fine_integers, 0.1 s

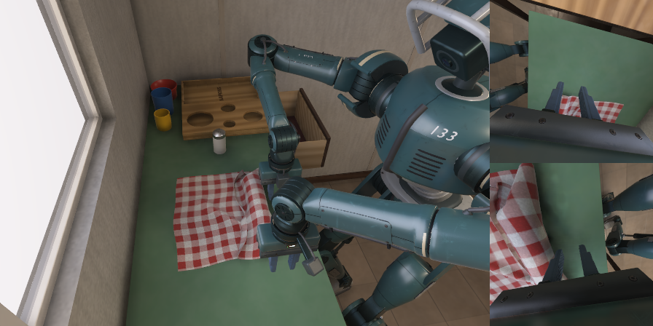R 344 -166 840, -1 1 -100, -96 27 1, 30. L 474 78 935, 1 0 -100, 96 -27 1, 30. Base. Camera 691 350 1544, -31 -66 -69, -91 41 1
34405,-16628,83955,18886,-25027,-220,3019,47439,7756,93504,24990,18994,91,3003,0,0,0

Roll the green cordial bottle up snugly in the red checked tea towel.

35052,-16793,82140,18901,-25057,-221,3019,47421,7757,93425,25000,18996,88,3003,-6,1,0
